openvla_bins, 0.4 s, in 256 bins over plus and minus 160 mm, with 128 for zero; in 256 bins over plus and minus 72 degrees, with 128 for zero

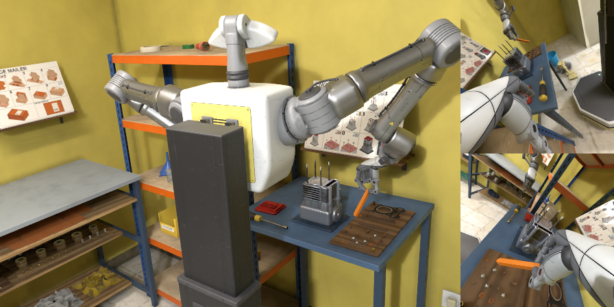R 485 135 1539, 8 95 32, -60 -21 77, 0, tips 18 40 122, 19 62 123, 7 48 68, -11 46 61. L -55 148 1819, 8 95 31, -93 -5 36, 74, tips 9 10 133, 16 -112 134, 6 -47 81, -11 -43 72. Base. Camera 817, -8 -95 -31

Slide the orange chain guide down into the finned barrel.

115 108 130 136 106 111 0 128 128 128 128 128 128 128 128 128 128 128 128 128 128 128 128 128 128 182 128 128 128 128 128 128 128 128 128 128 128 128 128 128 128
